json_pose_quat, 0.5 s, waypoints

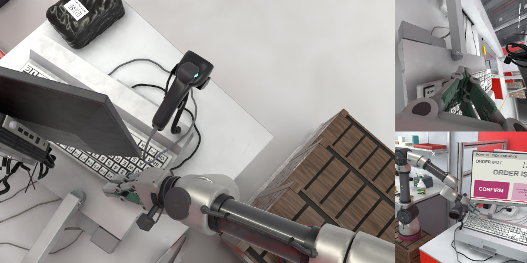R 476 -557 72, 49 -69 -54, -29 -71 65, 0. Camera 407 -380 898, -17 -16 -97, -70 72 0
{"arm": {"position": [0.476, -0.557, 0.072], "rotation": [0.382, 0.875, -0.038, 0.294], "gripper": 0.000}}

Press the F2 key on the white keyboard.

{"arm": {"position": [0.481, -0.566, 0.057], "rotation": [0.393, 0.875, -0.015, 0.283]}}
